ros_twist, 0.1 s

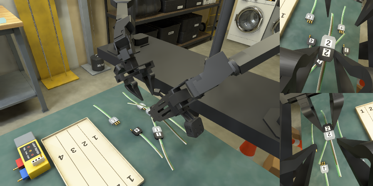R 399 48 125, 2 62 -78, 100 -5 -1, 48. L 413 113 87, -4 -56 -83, -100 5 1, 31. Camera 790 403 518, -57 -57 -59, -71 70 2

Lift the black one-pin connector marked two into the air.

right_twist: {linear: {x: 0.000, y: 0.000, z: 0.000}, angular: {x: 0.00, y: 0.00, z: 0.00}}
right_gripper: {position: 0.048}
left_twist: {linear: {x: -0.012, y: 0.002, z: 0.012}, angular: {x: 0.00, y: -0.04, z: -0.03}}
left_gripper: {position: 0.021}
